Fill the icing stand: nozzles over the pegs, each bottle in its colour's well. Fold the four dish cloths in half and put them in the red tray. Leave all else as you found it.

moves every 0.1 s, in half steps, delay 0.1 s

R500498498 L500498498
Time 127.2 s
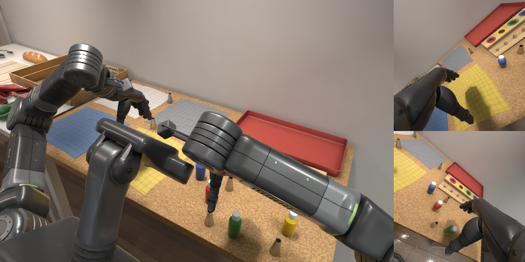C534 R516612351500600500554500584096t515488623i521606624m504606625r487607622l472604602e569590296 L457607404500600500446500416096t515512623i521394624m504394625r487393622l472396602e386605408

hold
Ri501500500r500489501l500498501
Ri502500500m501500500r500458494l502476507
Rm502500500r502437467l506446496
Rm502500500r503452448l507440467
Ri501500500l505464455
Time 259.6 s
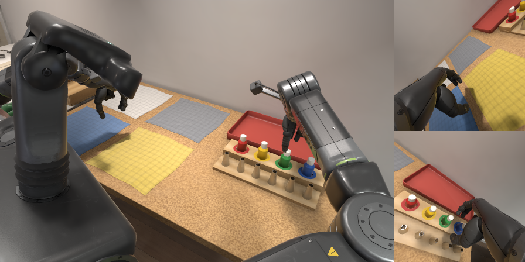C534 R562614398501600500559500581051t515514624i524580625m506580625r490540566l479539559e556582301 L433615436499600500436500423055t515488624i524418625m507417625r490460566l478460559e346599414

R393500509500494500500e488488526
R393500511500494500500e485486528
R391500508500492502500e482488536
R391500508500492502500e480488537
R393500509500492500500e475486542
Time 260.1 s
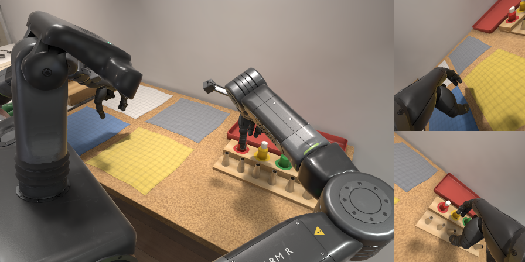C534 R534615401500600500554500584055t515512624i524582625m507582625r490540566l479539559e553580308 L433615436499600500436500423055t515488624i524418625m507417625r490460566l478460559e347599414

R393500509500492500500e469488550
R393500509500492502500e467488549
R393500509500492502500
R399500508500492500500
R406500507500492500500
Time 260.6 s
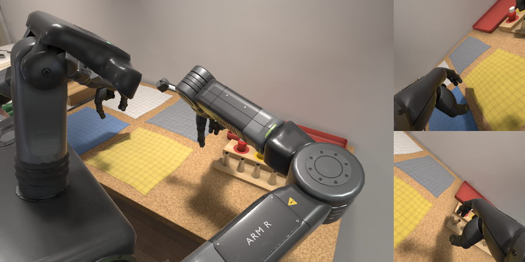C534 R506615404500600500548500588055t515512624i524582625m507582625r490540566l479539559e545576320 L434615436499600500436500423055t515488624i524418625m507417625r490460566l478460559e347599414

R414500506500492500500
R424498506502492502500
R437498504e466490531
R447498503500496500500e468476521
R457498501e469472517
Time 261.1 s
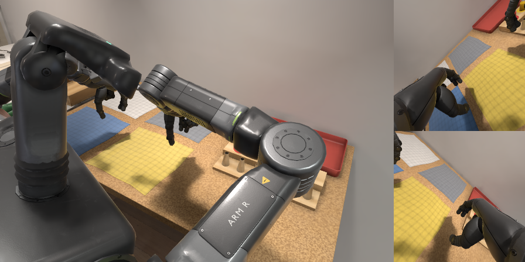C534 R486616407500600500543500590055t515512624i524582625m507582625r490540566l479539559e536574330 L434615436499600500436500423055t515488624i524418625m507417625r490460566l478460559e347599415

R467498501500498500500e474474512
R482500499
hold
hold
hold
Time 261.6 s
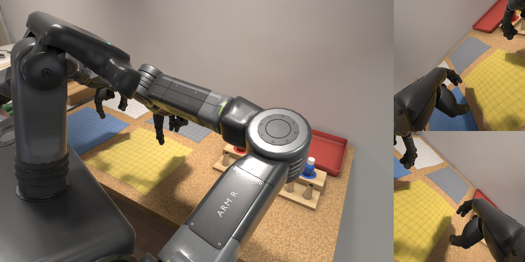C534 R480616407500600500542500591055t515512624i524582625m507582625r490540566l479539559e531569332 L434615436499600500436500423055t515488624i524418625m507417625r490460566l478460559e347599415

hold
L500498498
R501498496 L502498498 B501499502
R503498492500502500500 L507498497500502500500 B502499505
R508498491500504500500 L511496496500504500500 B503498508
R508498489500504500500 L511496496500506500500 B503498510
R508496487500506500500 L513496494500506500500 B504497513
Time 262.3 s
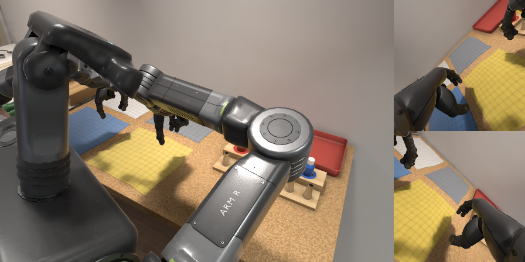C534 R480616407500600500542500591055t515512624i524582625m507582625r490540566l479539559e532569333 L434615436499600500436500423055t515488624i524418625m507417625r490460566l478460559e347599415

R509496483500506500500 L515498494500506500500 B505497515
R511498484500506500500 L519498495500506500500 B506496517
R513498482500508500500 L521498495500508500500 B506496519
R513498480500508500500 L521498493500508500500 B506496520
R511498480500508500500 L521498493500508498500 B507495520
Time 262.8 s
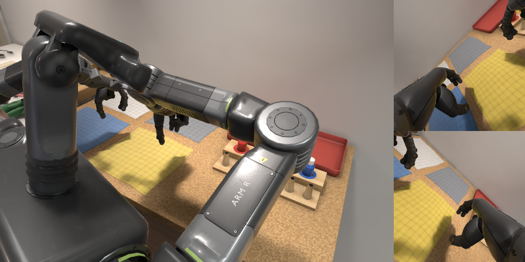C534 R480616407500600500541500591055t515512624i524582625m507582625r490540566l479539559e535569338 L434615436499600500436499423055t515488624i524418625m507417625r490460566l478460559e346598413

R511498480500510500500 L521496493500510498500 B508495522
R516498478500510500500 L525496494502510500500 B507495523
R516498478500510500500 L525498494502510500500 B507495523
R514496478500510500500 L523498494500510500500 B508495523
R514496478500510500500 L523496494500510500500 B508495523
